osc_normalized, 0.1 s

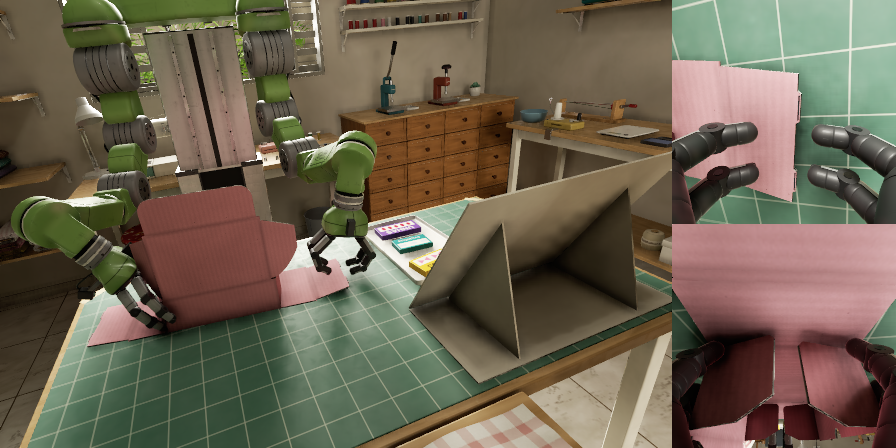R 501 -113 27, -2 57 -82, -100 -3 0, 101, tips 19 -57 146, 18 60 146, -18 82 141, -18 -79 140. L 508 235 17, -1 -22 -98, 3 97 -22, 39, tips 18 28 130, 18 -27 131, -18 -28 131, -18 27 130. Base. Camera 1206 89 453, -89 19 -41, 25 96 -9

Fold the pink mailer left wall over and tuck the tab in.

[0.000, 0.000, 0.000, 0.000, 0.000, 0.000, -0.64, 0.000, 0.000, 0.000, 0.000, 0.000, 0.000, 0.000, 0.000, 0.000, 0.000, 0.000, 0.000, 0.000, 0.000, 0.000, 0.000, 0.000, 0.000, 0.37, 0.000, 0.000, 0.000, 0.000, 0.000, 0.000, 0.000, 0.000, 0.000, 0.000, 0.000, 0.000, 0.000, 0.000, 0.000]
